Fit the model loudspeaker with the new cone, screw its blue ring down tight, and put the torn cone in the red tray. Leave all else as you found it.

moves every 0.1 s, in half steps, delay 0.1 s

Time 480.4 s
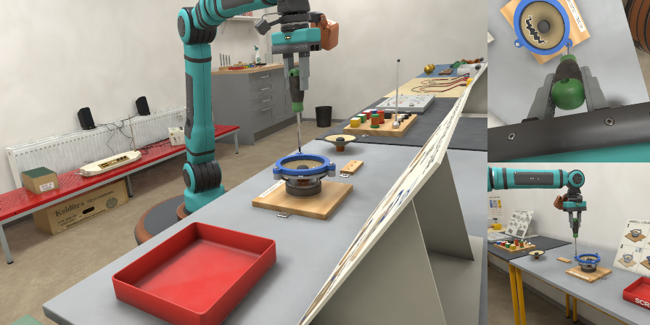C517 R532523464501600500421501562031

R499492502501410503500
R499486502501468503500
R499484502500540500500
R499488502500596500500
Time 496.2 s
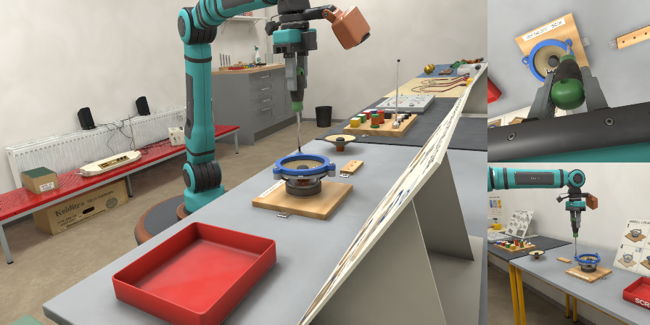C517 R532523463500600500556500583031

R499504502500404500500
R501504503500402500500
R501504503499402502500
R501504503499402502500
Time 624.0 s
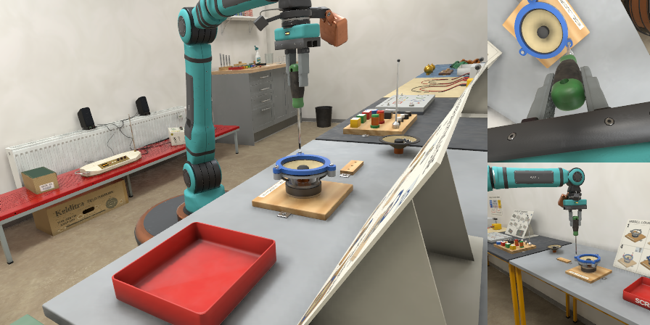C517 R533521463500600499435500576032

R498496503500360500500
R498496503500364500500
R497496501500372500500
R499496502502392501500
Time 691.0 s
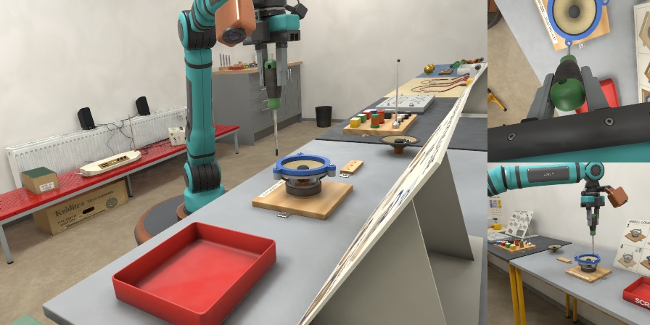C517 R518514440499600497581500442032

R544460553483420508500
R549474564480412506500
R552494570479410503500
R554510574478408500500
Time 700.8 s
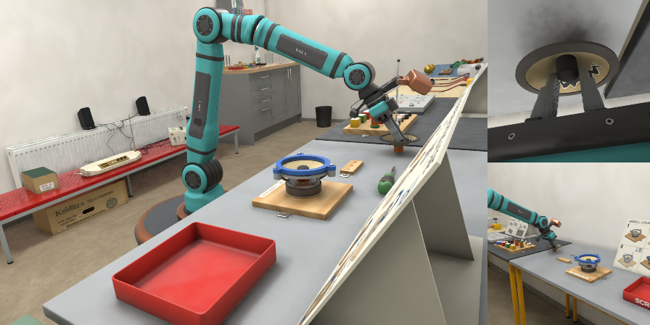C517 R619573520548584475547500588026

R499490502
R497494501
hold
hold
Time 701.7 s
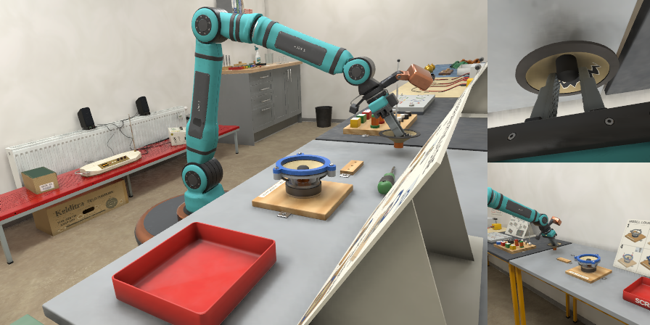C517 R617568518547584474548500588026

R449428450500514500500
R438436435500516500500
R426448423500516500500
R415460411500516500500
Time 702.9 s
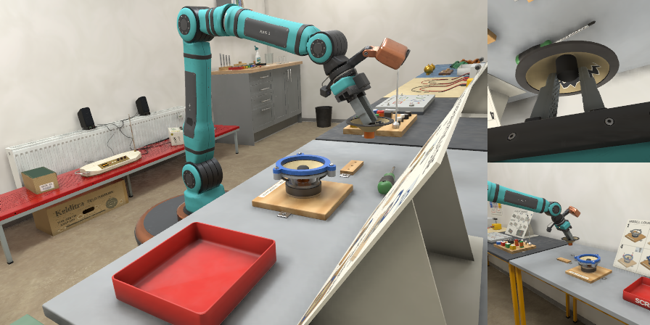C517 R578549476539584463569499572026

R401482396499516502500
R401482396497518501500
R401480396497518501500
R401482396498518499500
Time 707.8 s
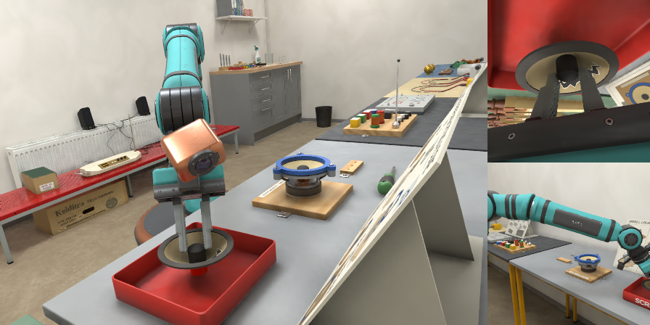C517 R478571371506584446599501513026

hold
R501502503
R501498503499500497516
hold
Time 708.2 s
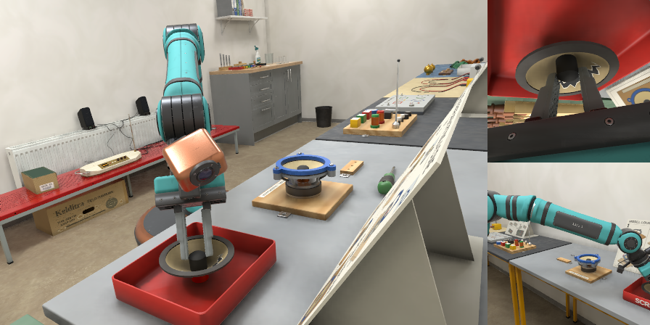C517 R478574371506584446599501513026

hold
R501496503500500500500
R501496503
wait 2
R500488507
R498478513
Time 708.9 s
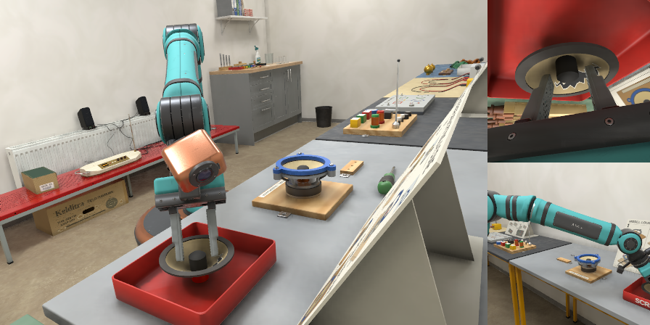C517 R479574371507584446599500513042

R497458527
R495442540
R495426552
R493414558500500500538
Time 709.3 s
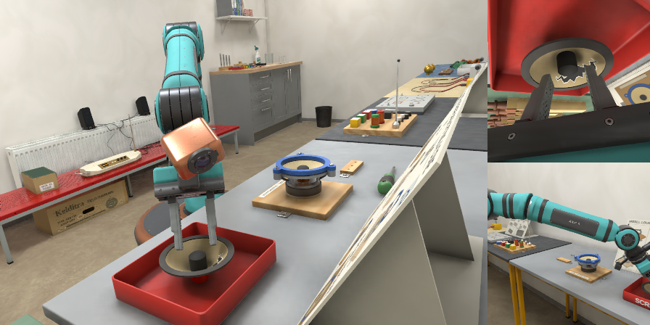C517 R478568376507584446599500513042

R493412562
R492414559
R493430551
R496448536
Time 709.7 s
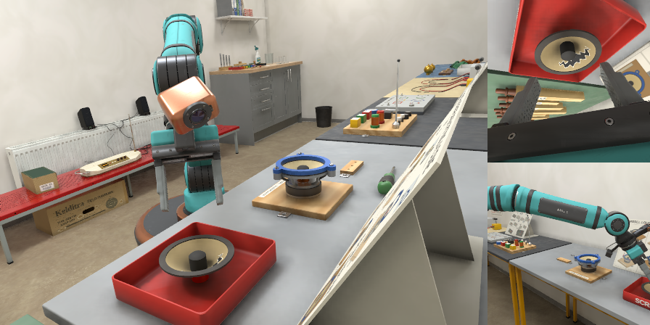C517 R477554385507584446599500513080

R498470521
hold
hold
hold
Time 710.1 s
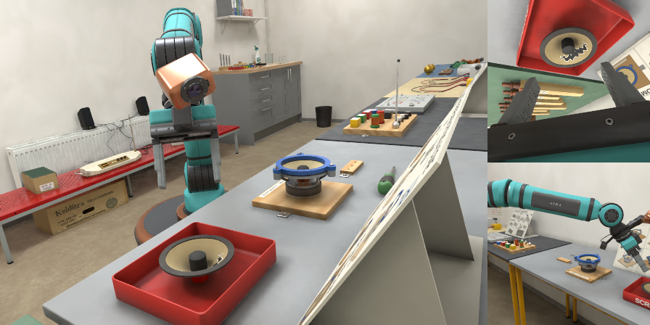C517 R476549388507584446599500513080

hold
hold
hold
hold
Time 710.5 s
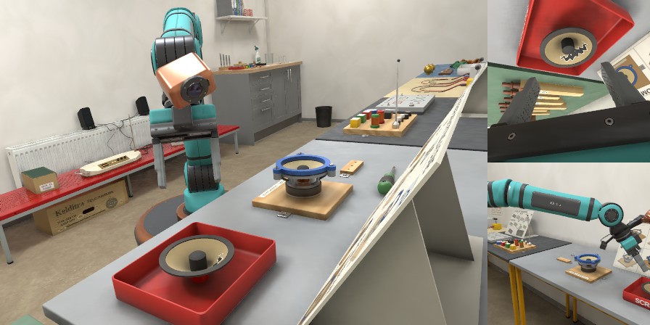C517 R476549388507584446599500513080

hold
hold
hold
hold
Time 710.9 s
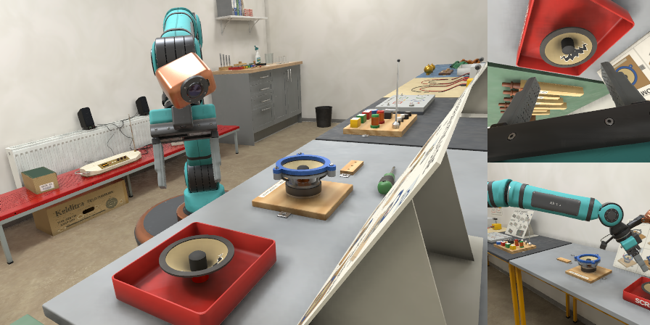C517 R476549388507584446599500513080

done
